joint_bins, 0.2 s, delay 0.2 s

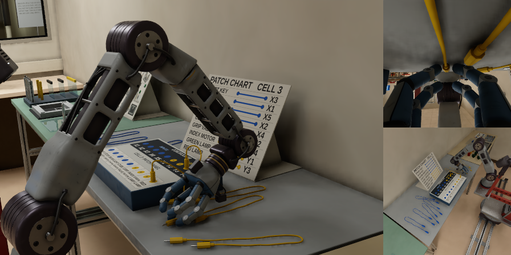R joints -8 32 109 0 96 91, 633 46 27, -83 -12 -55, 14 -99 1, 18, tips 18 -17 147, 18 17 146, -18 17 146, -18 -16 147. Torso joints 195. Base. Camera 203 -1000 510, 42 88 -23, 90 -44 -6

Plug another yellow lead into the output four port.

128 128 128 128 128 128 19 128 132 128 128 123 128 128 124 128 128 132 128 128 128 128 128
